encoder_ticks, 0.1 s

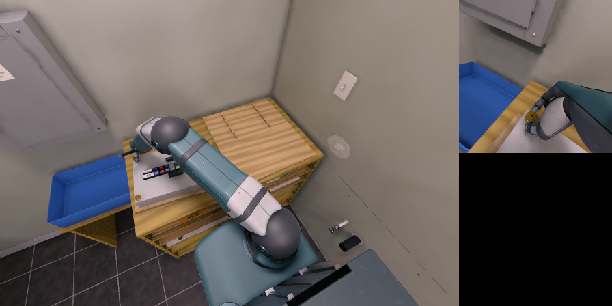R joints -27 64 73 1 32, 692 360 96, -1 35 -94, 100 4 0, 9, tips 13 31 124, 16 64 125, 7 45 63. Torso joints 748. Base. Head -24 54. Camera 6 143 870, 54 -24 -81, -41 -91 0
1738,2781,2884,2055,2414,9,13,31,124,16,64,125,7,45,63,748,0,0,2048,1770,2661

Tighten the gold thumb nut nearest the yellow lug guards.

1741,2783,2882,2054,2417,9,13,29,124,17,66,125,7,45,63,748,0,0,2048,1771,2661
